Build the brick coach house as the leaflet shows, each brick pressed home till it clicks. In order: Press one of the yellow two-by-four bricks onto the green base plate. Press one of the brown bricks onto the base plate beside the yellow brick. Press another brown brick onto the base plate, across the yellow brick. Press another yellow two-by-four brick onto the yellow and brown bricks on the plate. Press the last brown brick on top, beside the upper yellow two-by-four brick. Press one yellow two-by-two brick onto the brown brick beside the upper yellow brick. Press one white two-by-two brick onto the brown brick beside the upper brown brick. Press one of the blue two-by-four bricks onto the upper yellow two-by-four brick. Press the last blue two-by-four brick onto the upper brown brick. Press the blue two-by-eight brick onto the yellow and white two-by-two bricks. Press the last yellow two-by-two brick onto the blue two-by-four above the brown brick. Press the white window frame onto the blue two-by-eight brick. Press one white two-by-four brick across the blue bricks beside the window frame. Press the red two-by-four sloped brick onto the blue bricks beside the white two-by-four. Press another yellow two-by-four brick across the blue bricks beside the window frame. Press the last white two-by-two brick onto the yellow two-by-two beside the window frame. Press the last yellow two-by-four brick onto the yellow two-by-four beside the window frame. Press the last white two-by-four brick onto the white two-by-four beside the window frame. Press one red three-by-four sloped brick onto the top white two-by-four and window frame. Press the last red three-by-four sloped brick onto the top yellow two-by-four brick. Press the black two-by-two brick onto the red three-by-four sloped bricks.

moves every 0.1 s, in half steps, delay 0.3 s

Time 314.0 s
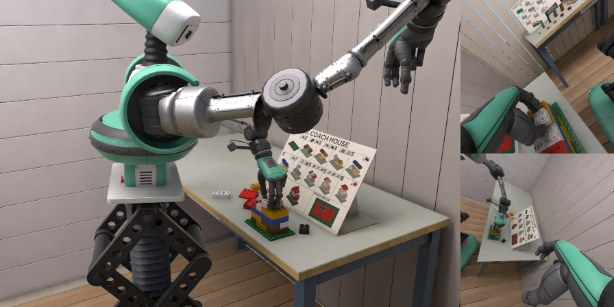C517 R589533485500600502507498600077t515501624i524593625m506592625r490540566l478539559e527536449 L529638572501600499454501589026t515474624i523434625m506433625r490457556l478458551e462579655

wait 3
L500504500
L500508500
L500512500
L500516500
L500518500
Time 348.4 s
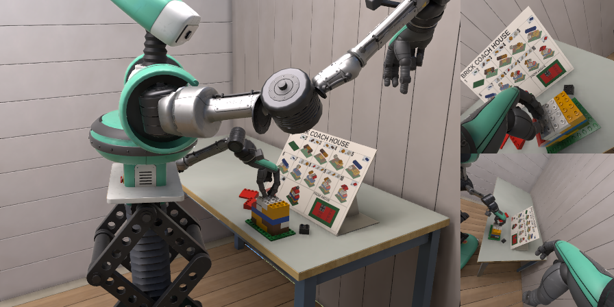C517 R589533485500600502507498600077t515501624i524593625m506592625r490540566l478539559e527536449 L530635581502600500412502453009t515466624i523442625m506443623r490460564l479461558e434618604

L496544499r500500497l500500498
L504502501500500500500l500500498
Lr500499497l500499498
hold
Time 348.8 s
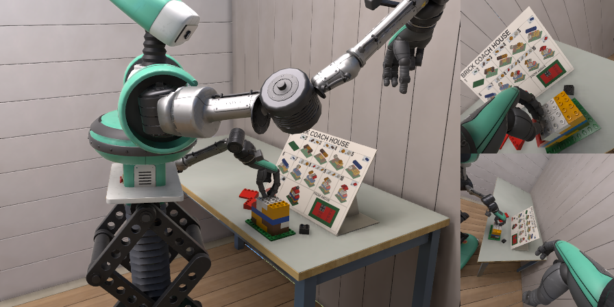C517 R588533485500600502507498600077t515501624i524593625m506592625r490540566l478539559e527536449 L530636581504600500412503453008t515467624i523443624m506445622r490460561l479461555e434618604

Ll500499498
Lr499499499
Ll500499499
L499504502t501493497i500504498m500499500
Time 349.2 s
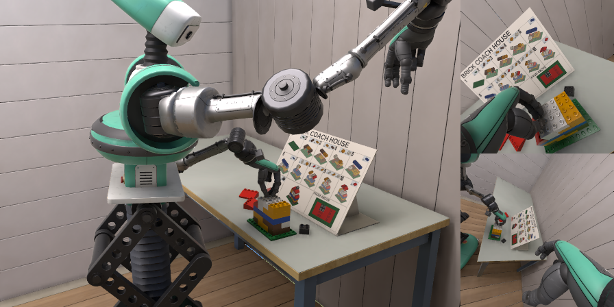C517 R589533485500600502507498600077t515501624i524593625m506592625r490540566l478539559e527536449 L531636582504600500412503453005t515463624i523442625m506445623r491459558l479460553e434619604

L499494502t500505501i501493502m500488503r500500501l500500501
L499482504499502502500t499529504i502473504m501473505r500501506l500501503
L497470518501510502500t499544501i501460501m500460503r500501505l500501505
L492466537503520503500t500540498i499465497l500501504
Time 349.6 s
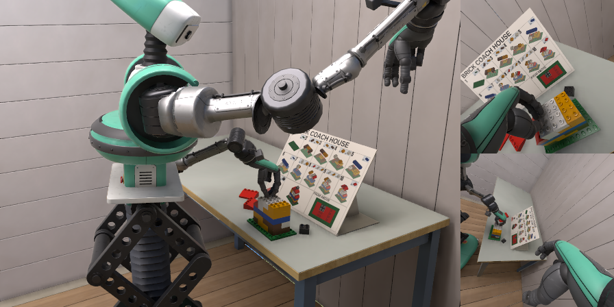C517 R589533485500600502507498600077t515501624i524593625m506592625r490540566l478539559e527536449 L531636582504600500412504453005t516463624i523442625m506445623r490459557l478459551e434618604

L486474565505534504500m500477497r500500502
L482488586507548504500i499492498r500500502l500500502
R499500502 L480508600509556505500r500500502
L477526602510560503500r500500502l501500502
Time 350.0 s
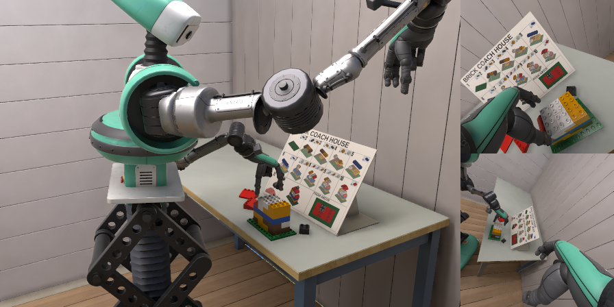C517 R589533485500600502507498600077t515501624i524593625m506592625r490540566l478539559e527536449 L530631585503600501409503459079t515500626i525405627m506408628r490460562l478460556e434618607

L478544600508560502500r500500502
L477554597506558502500r500500502
L476556601506554500500l500501501
L475554603507548498500
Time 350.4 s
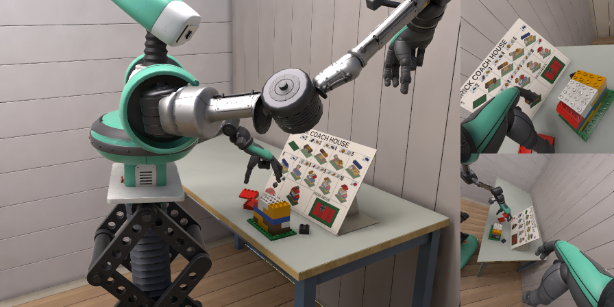C517 R589533485500600502507498600077t515501624i524593625m506592625r490540566l478539559e527536449 L526632604501600506400501494096t515509624i524397625m507397625r490460564l478460558e425609626

L477546604507540498500
L479540598507532498500
L480532584507524498500
L483526566505518497500
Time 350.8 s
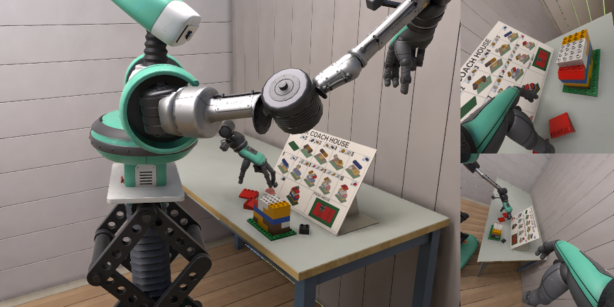C517 R589533485500600502507498600077t515501624i524593625m506592625r490540566l478539559e527536449 L522643624504599511405500531096t515509624i524397625m507397625r490460566l478461559e414593642

L488520542504512499500
L493516525
L497510510502502501500
hold
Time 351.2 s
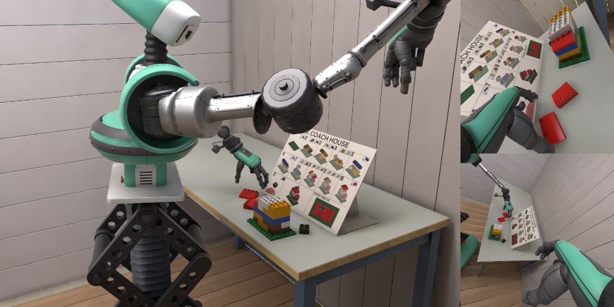C517 R589533485500600502507498600077t515501624i524593625m506592625r490540566l478539559e527536449 L518650642508599514412500548096t515509624i524397625m507397625r490460566l478461559e413583648

hold
hold
hold
hold
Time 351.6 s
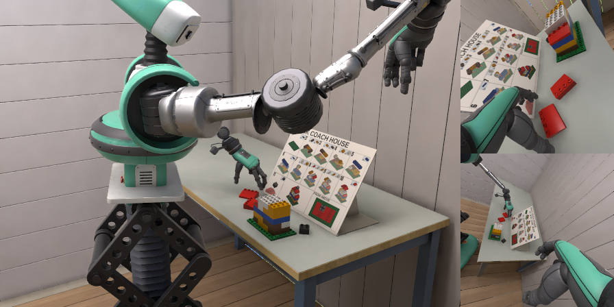C517 R589533485500600502507498600077t515501624i524593625m506592625r490540566l478539559e527536449 L517652645508598515413500550096t515509624i524397625m507397625r490460566l478461559e413582649

L498518499499502498500t500495501i500503500m500503500
L498534499t500489501i500508500m500509500
L498544501t500486500i500512500m500512500
L501538502t500489500i500511500m500512500
L500526500t500490500i500511500m500512500
L500514500i500512500m500512500
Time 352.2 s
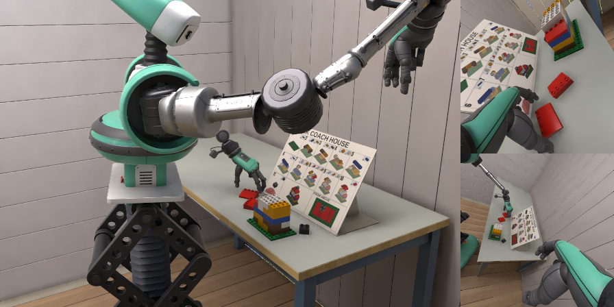C517 R589533485500600502507498600077t515501624i524593625m506592625r490540566l478539559e527536449 L517656645509598515414501551084t515502625i524403626m507402625r490460566l478461559e413583648

L500506500t500494500i500510500m500510500
Lt500499500i500499500m500499500
Lt501482498i499504500m500505499r500500498l501500499
Lt502465494i499513499m499512497r500500497l501500497
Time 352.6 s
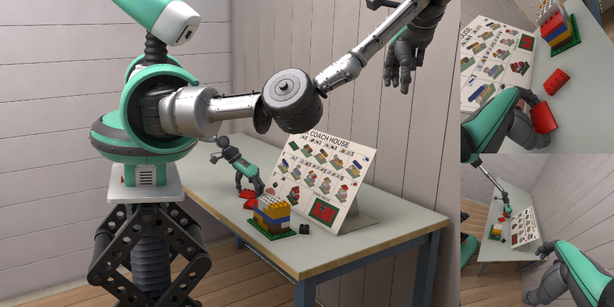C517 R589533485500600502507498600077t515501624i524593625m506592625r490540566l478539559e527536449 L517661645510598515414501551061t515492625i524417626m507416625r490460566l478461559e414586647

Lt503456488i499521497m499520495
Lt503458489r500500497
Lt503457488i498524496m500523494r500500497l501499498
Ll501499498
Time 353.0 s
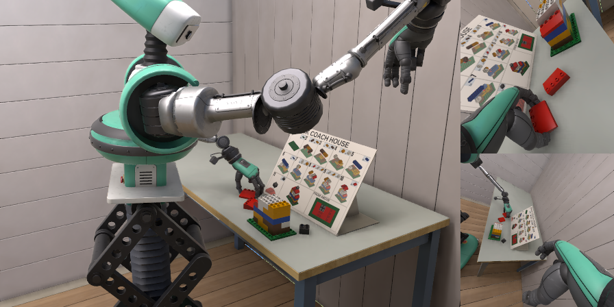C517 R589533485500600502507498600077t515501624i524593625m506592625r490540566l478539559e527536449 L517661645509598515414501551058t515489624i523416626m506416625r490460564l479461557e414586647

L500498500t503462490i498521497m499520495r500500497l501499498
L500490500t503466492i499519497m499518496l500500498
L500476500498502499500t502469494i499517498m499517497r500499497l500500498
L502460494498510499500t502472495i499516498m500515497l500500498
L504448485500522500500t502473495i499514498m500514497r500499498l500499498
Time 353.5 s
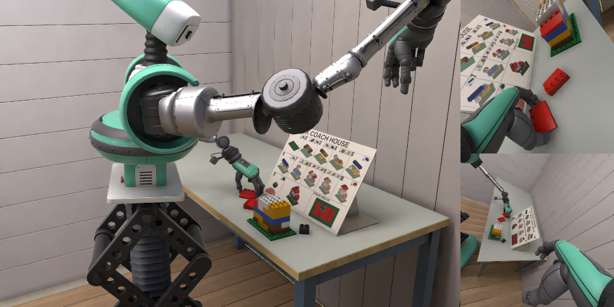C517 R589533485500600502507498600077t515501624i524593625m506592625r490540566l478539559e527536449 L517661645509598515414501551058t515489624i523416625m506416625r490460560l479460554e414586647

L510442474500540500500t502474496i499513499r500499498
L514440465500556500500m499513498
L518440459500568500500t502473495i499514498m499514497r499499499l500499499
L519440454500572500500t502470494i499515498m499515497r499499499
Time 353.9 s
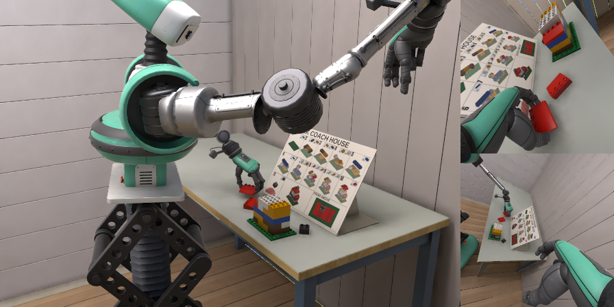C517 R589533485500600502507498600077t515501624i524593625m506592625r490540566l478539559e527536449 L517655644511599514418501557058t515489624i524417625m507417625r490459558l479460552e414582649

L522442446500574500500t502468493i499517498m500516496
L524446438499574502500t502466493m500517496r500499499
L526452430499572502500i499518498
L530456423498570499500r500499500
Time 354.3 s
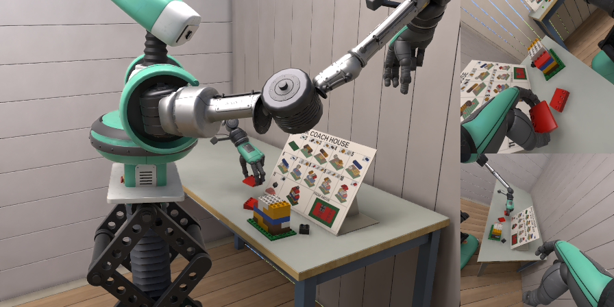C517 R589533485500600502507499600077t515501624i524593625m506592625r490540566l478539559e527536449 L521643636516598509448501586058t515489624i524417625m506417625r490458556l478458551e422577656

L532460418498568499500
L533462414500568500500t503468494i498516499m499516497
L531468411500568500500
L526472410500570500500
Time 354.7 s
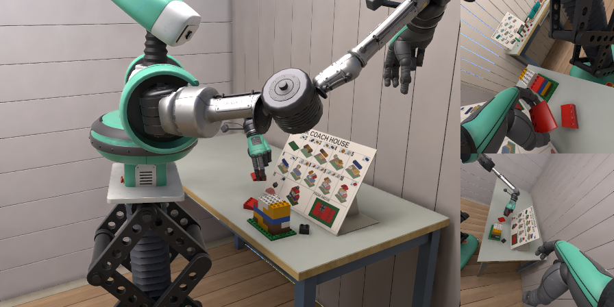C517 R589533485500600501507499600077t515501624i524593625m506592625r490540566l478539559e527536449 L526633622518598501495500600058t515489624i524417625m507417625r490457556l478458551e438580657

L517480409500570500500
L509486409500568500500e592508455
L499496415500564500500t502467493e580492467
L491504421500560500500e569480476
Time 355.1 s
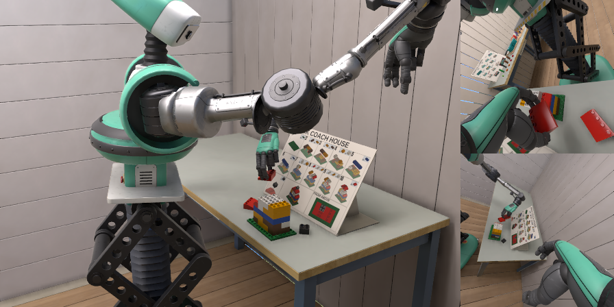C517 R589533485500600501507499600077t515501624i524593625m506592625r490540566l478539559e527536449 L532627604516598493542500591058t516489624i523417626m506417625r490457556l478458551e459589649

L489516435500550500500e554482480
L489520449500538500500i499517497e540486482
L494522471500522500500e522496488
L496520486500512500500e508502492
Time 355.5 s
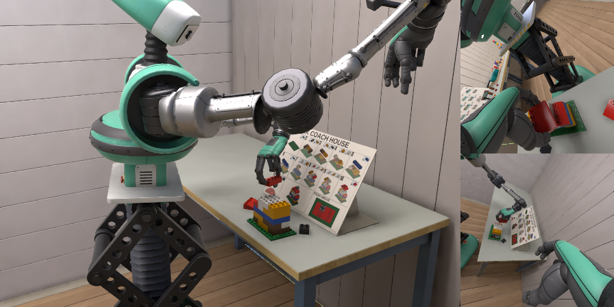C517 R589533485500600502507499600077t515501624i524593625m506592625r490540566l478539559e527536449 L532626586512598487578499563058t516489624i523417626m506417625r490457556l478458551e475588642

L499512498
Lt501468494i499516499
hold
hold
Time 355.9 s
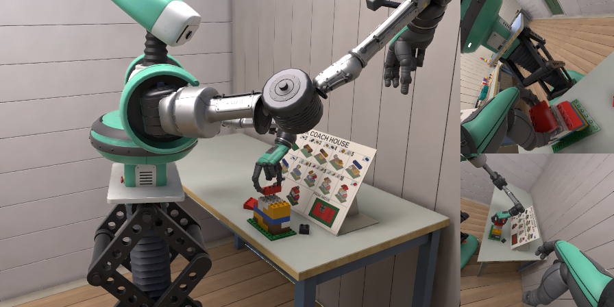C517 R589533485500600502507498600077t515501624i524593625m506592625r490540566l478539559e527536449 L531630579509598485588499547058t516489624i523417625m506417625r490457556l478458551e481587639

Lt501469494m500515497
hold
hold
L504508501498504499500
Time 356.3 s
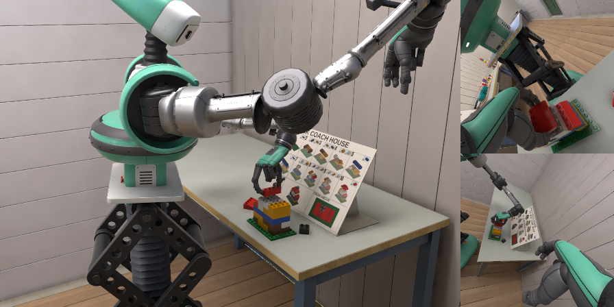C517 R589533485500600502507498600077t515501624i524593625m506592625r490540566l478539559e527536449 L530630579509598485589499546058t515489624i523417626m506417625r490457556l478458551e481587639

L506516500498508499500e511494497
L506520500500508500500e511490499
L504518501500504500500e508490502
L502514501e502496501
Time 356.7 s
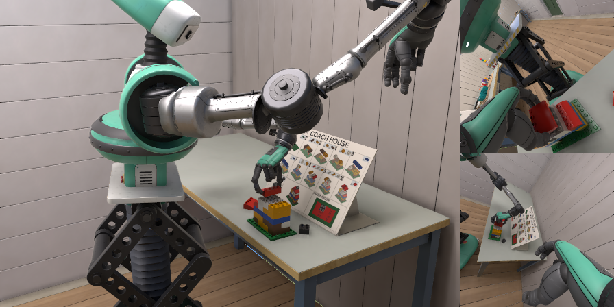C517 R589533485500600502507498600077t515501624i524593625m506592625r490540566l478539559e527536449 L531631579509598484589499545058t515489624i523417626m506417625r490457556l478458551e482587638

L500510500
L500504500
hold
hold
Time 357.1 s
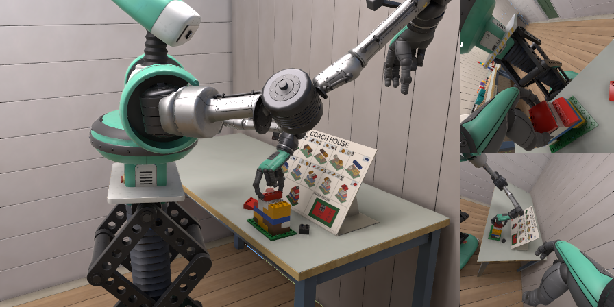C517 R589533485500600502507498600077t515501624i524593625m506592625r490540566l478539559e527536449 L532635579508598484591499542058t515489624i523417626m506417625r490457556l478458551e483586639

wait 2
L498502499
L498498499
L500496500
L499496502
L499498502500498500500
L499500502
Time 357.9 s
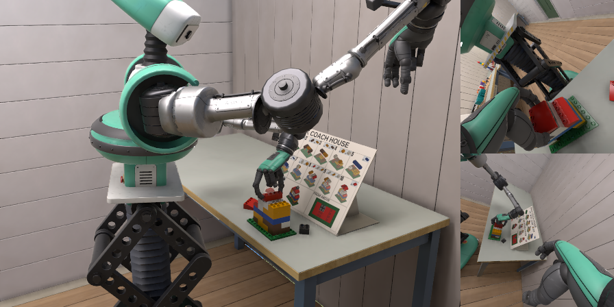C517 R589533485500600502507498600077t515501624i524593625m506592625r490540566l478539559e527536449 L531635579508598484591499542058t515489624i523417626m506417625r490457556l478458551e483586639

L500502500
L500506500
L500508500
L500510500
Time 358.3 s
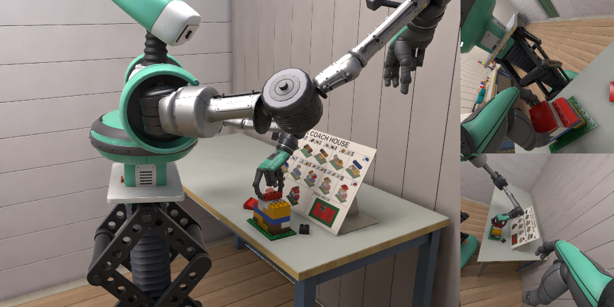C517 R589533485500600502507498600077t515501624i524593625m506592625r490540566l478539559e527536449 L531634579508598484590499543058t515489624i523417626m506417625r490457556l478458551e482586639

L500514500
L500518500
L500522500
L500524500
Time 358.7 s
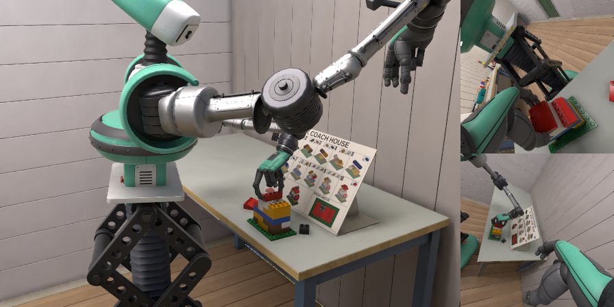C517 R589533485500600502507498600077t515501624i524593625m506592625r490540566l478539559e527536449 L531635579508598484590499543058t515489624i523417626m506417625r490457556l478458551e482586639

L500524500t503468494m500516497
L500522500
L500520500
hold
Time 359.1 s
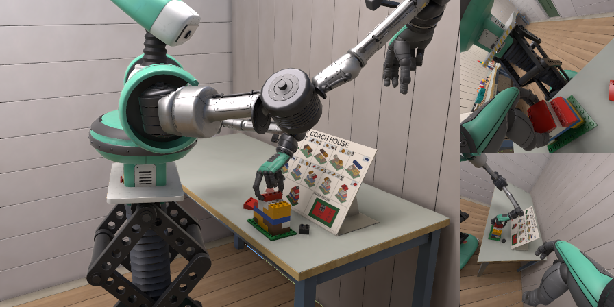C517 R589533485500600502507498600077t515501624i524593625m506592625r490540566l478539559e527536449 L532637579509598484590499543058t514489624i523417626m506417625r490457556l478458551e482586638

L500512500500500500500
hold
Lt504469494i499516498
Lt503476497i500512499m499512498
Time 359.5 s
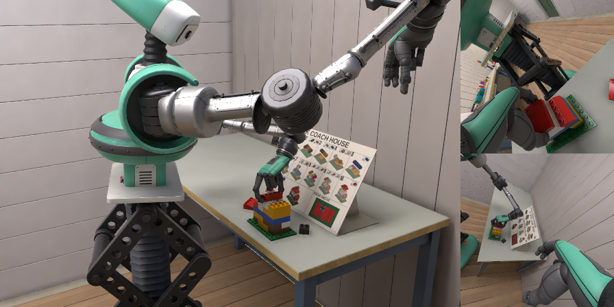C517 R589533485500600502507498600077t515501624i524593625m506592625r490540566l478539559e527536449 L532639579508598484590499543058t514489624i523417626m507417625r490457556l478458551e482587638

L499506502t501492500i500504500m500504500
L499502502t500501500i500499500m500499500
L499500502t500501500i500499500
L500496500t500501500i500498500m500498500
L500484500t500502500i500498500m500498500
L501470498t500506500i500494500m500494500r500501501l500501501
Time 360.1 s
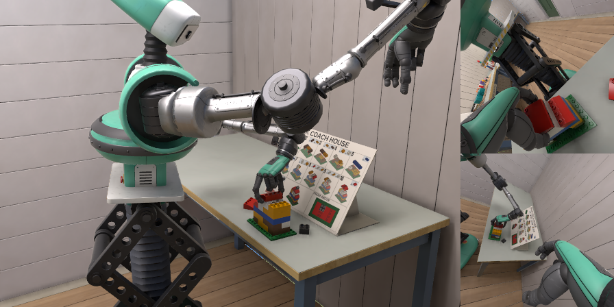C517 R589533485500600502507498600077t515501624i524593625m506592625r490540566l478539559e527536449 L531639579508598484590499543062t514491624i523415625m507415625r490457556l478458551e482587638

L501454498t501509500i500492500m500492500r500500503
L499446498t501506500i500495500m500494500r500501504l500501504
L500452500m500498500r500503504l501501503
L500466500r500502506l501501506
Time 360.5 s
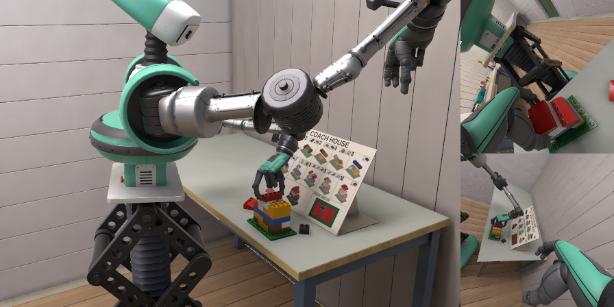C517 R589533485500600502507498600077t515501624i524593625m506592625r490540566l478539559e527536449 L532635579508598484590499543069t514495624i523411626m507411625r490458556l478459551e482586639

L499482502t500499500r500500504
Lr500499504l500501504
Lr500500502l500500502
hold
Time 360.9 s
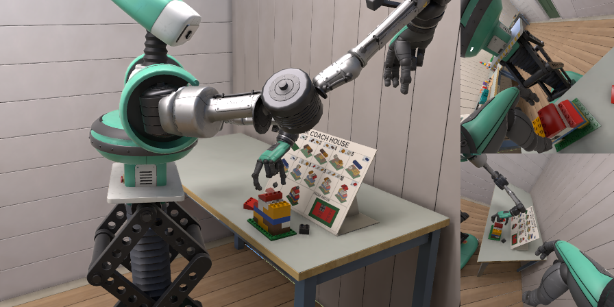C517 R589533485500600502507498600077t515501624i524593625m506592625r490540566l478539559e527536449 L532626579509598484590499543077t515499624i523408626m507407625r490460563l479460556e483584640

Lr500501501
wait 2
L500504500505500504500t500495500i500505500m499505500e508490500
L499506502511500505500t500489500i500510500m499511500e515484498
L499506502515502506500t500488500i500511500m500512500e522478496
L499508504516502509500t500489500i500511500m500512500e524476494
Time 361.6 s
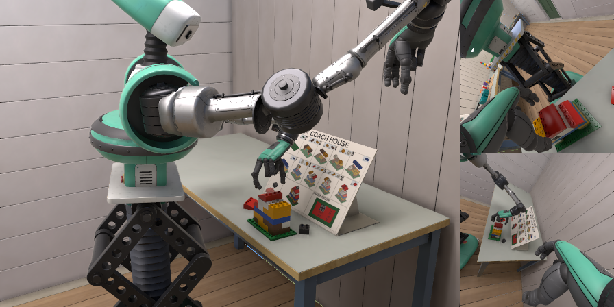C517 R589533485500600502507498600077t515501624i524593625m506592625r490540566l478539559e527536449 L531626579508598484590499543077t515499624i523408626m507407625r490460566l478461559e483584640

L499508504516502509500t500490500i500512500m500512500e525478493
L497508503515502506500t500491500i500512500m500512500e521484493
L498504501509502505500t500491500i500513500m500512500
Lt500490500i500513500m500513500
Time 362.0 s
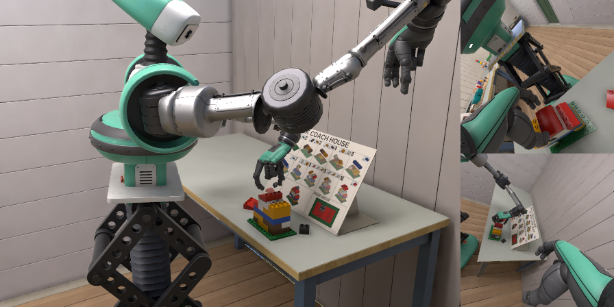C517 R589533485500600502507498600077t515501624i524593625m506592625r490540566l478539559e527536449 L531628580504600493591500542053t515487624i523419626m506420626r490460566l478461559e487580639

Lt500490500i500506500m500506500
Lt500490500i500506500m500505500
Lt501491498i499507498m500506498r500500499
Lt500499500i500503500m500502500r500499500
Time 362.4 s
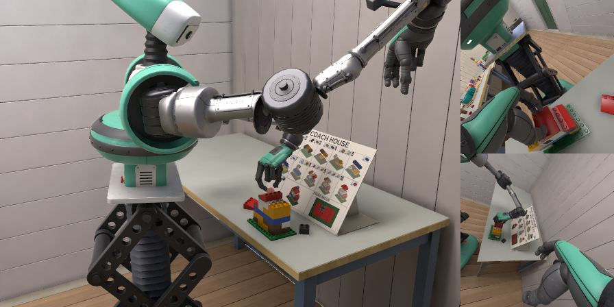C517 R589533485500600502507498600077t515501624i524593625m506592625r490540566l478539559e527536449 L531629581500600500591500541026t515476625i524435626m506435626r490460566l478461559e490578638

Lt500497499i500502499m500502499
Lt501488496i500505498m500505498r500500498l501500499
Lt500499500i500499500m500499500r500501500l501500500
Lr500500501
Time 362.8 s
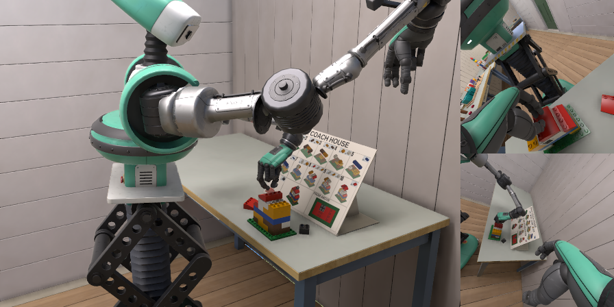C517 R589533485500600502507498600077t515501624i524593625m506592625r490540566l478539559e527536449 L531629581500600499591500541009t515466624i523442625m506442625r490460566l478461559e490578638

L500502500
hold
hold
hold
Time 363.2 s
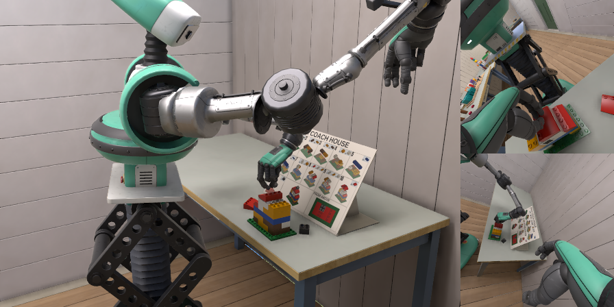C517 R589533485500600502507498600077t515501624i524593625m506592625r490540566l478539559e527536449 L531629581500600499591500541006t516463623i523443625m506442625r490460566l479461559e490578638

hold
L498504499
L498508501
L498512501502500499500
L499512502
L500512500
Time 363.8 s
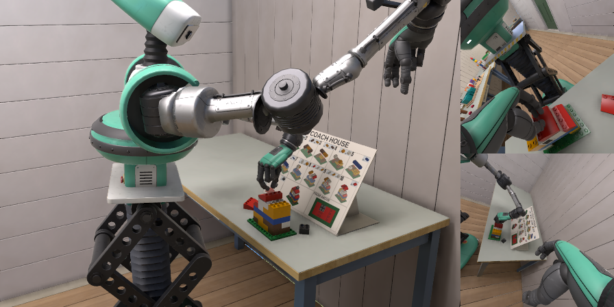C517 R589533485500600502507498600077t515501624i524593625m506592625r490540566l478539559e527536449 L531629581500600499591500541009t515465624i523441625m506441625r490459566l479461559e490578638

L500512500
L500514500
L502516501
L502520501m500497503
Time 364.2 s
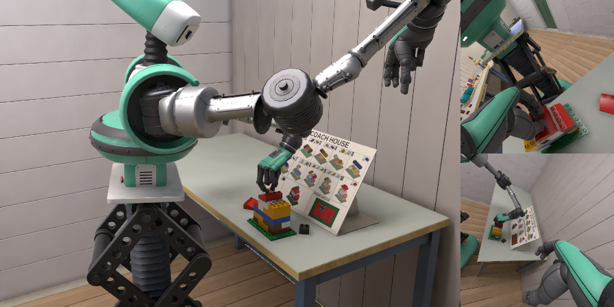C517 R589533485500600502507498600077t515501624i524593625m506592625r490540566l478539559e527536449 L531632581501600500591499541009t515465624i523441625m506441625r490459566l479461559e489579638

L502522501
L501526502m500494504
L501530502t500497499i500502499m500497502r500500499
L502534501t501492498i500504499m500499502r500500497l500500497
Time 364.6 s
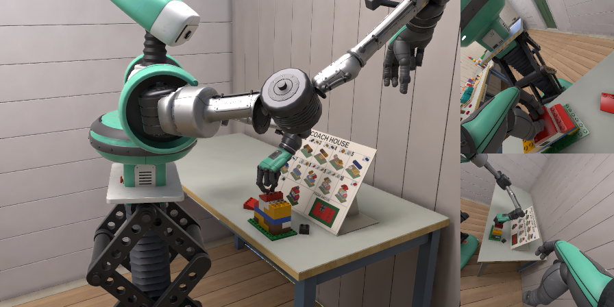C517 R589533485500600502507498600077t515501624i524593625m506592625r490540566l478539559e527536449 L530633581501600500591499541007t515465624i523441625m506444622r490459566l479461559e489579637

L502536501t501490497m500500501
L502538499t500489497i499505499m500501502r500500497
L502538499t499494498i499503499m500498503r500500497l501500498
L501540498t499498500i499502499m500496505l501499498
